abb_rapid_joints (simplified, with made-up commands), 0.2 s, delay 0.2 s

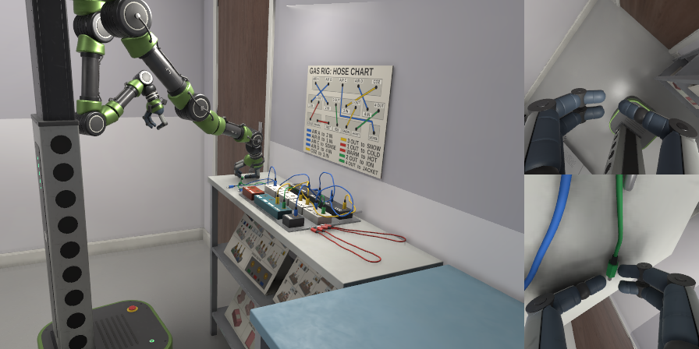R joints -13 36 36 12 -45 -135, 654 16 857, -16 60 -79, -84 33 43, 14, tips 0 -15 127, 12 16 131, -12 15 130. L joints 26 -14 141 27 -109 100, 358 341 1058, 11 33 -94, 48 -84 -24, 16, tips 0 17 130, 12 -16 131, -12 -16 130. Torso joints 744. Base. Camera -301 -1566 1334, 54 80 -24, 83 -55 3
T_ROB_R: MoveAbsJ [-12.9,35.8,36.4,11.8,-45.1,-135.4], v10, fine, tool0;
T_ROB_R: g_MoveTo 13.8;
T_ROB_R: Set_thumb [0.0,-15.3,127.4];
T_ROB_R: Set_index [11.5,16.1,130.7];
T_ROB_R: Set_middle [-11.5,15.2,130.1];
T_ROB_L: MoveAbsJ [25.8,-14.3,140.5,27.2,-109.4,100.2], v10, fine, tool0;
T_ROB_L: g_MoveTo 16.1;
T_ROB_L: Set_thumb [0.0,17.1,129.8];
T_ROB_L: Set_index [11.5,-16.0,130.7];
T_ROB_L: Set_middle [-11.5,-16.1,130.5];
Set_torso [743.8];
Set_base [0.0,0.0,0.0];

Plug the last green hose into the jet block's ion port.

T_ROB_R: MoveAbsJ [-12.9,35.0,38.6,11.7,-46.9,-135.1], v50, fine, tool0;
T_ROB_R: g_MoveTo 23.8;
T_ROB_R: Set_thumb [0.0,-25.8,134.0];
T_ROB_R: Set_index [11.5,15.8,130.6];
T_ROB_R: Set_middle [-11.5,15.5,130.3];
T_ROB_L: MoveAbsJ [25.7,-14.1,140.4,27.1,-109.4,100.3], v10, fine, tool0;
T_ROB_L: Set_thumb [0.0,17.6,130.0];
T_ROB_L: Set_index [11.5,-15.5,131.1];
T_ROB_L: Set_middle [-11.5,-15.3,130.9];
Set_base [-0.2,0.2,0.0];
